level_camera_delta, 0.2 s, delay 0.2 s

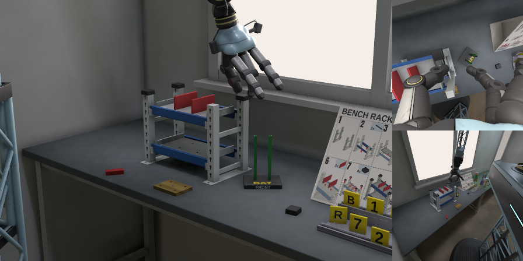R 124 344 1634, 25 96 11, 49 -2 -87, 40, tips 0 -32 176, 30 124 157, 0 31 178, -30 125 157. Camera 604, 0 27 96, 100 1 0

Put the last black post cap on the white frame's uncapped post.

R534550414516542481501t500500500i500500500m500500500r500500500
